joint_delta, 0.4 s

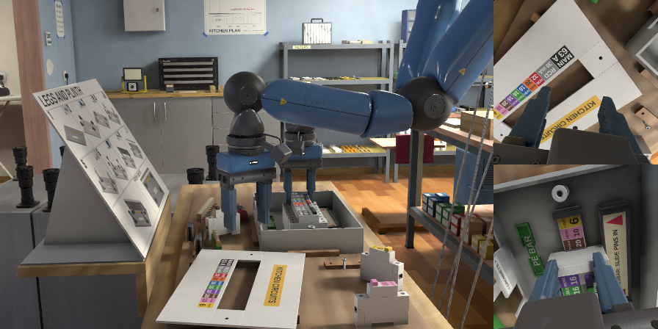R joints -25 13 90 0 -103 116, 472 -29 77, 0 0 -100, -100 1 0, 41. L joints 4 29 72 0 -101 -66, 607 250 116, 0 0 -100, -88 -47 0, 59. Torso joints 807. Base. Camera 652 1203 414, -5 -98 -20, -100 5 -1

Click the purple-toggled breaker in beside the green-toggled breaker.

R501502465500529496490 L500506487500504500500 T499
